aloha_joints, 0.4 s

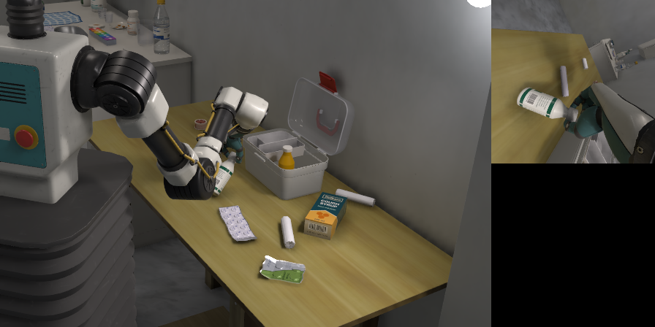R joints 28 13 84 37 -78 -67, 586 -260 95, 28 -16 -95, 49 87 0, 13, tips 15 28 125, 16 68 126, 6 44 65, -10 41 59, -21 40 53. Torso joints 364. Camera -1107 -666 965, 87 19 -46, 23 -97 4
[0.493, 0.223, 1.466, 0.646, -1.358, -1.161, 0.14, 0.015, 0.028, 0.125, 0.016, 0.068, 0.126, 0.006, 0.044, 0.065, -0.010, 0.041, 0.059, -0.021, 0.040, 0.053, 0.364]

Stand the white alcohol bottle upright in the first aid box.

[0.460, 0.189, 1.722, 0.495, -1.501, -0.857, 0.00, 0.016, 0.034, 0.123, 0.016, 0.062, 0.124, 0.006, 0.044, 0.065, -0.011, 0.042, 0.058, -0.021, 0.041, 0.053, 0.364]
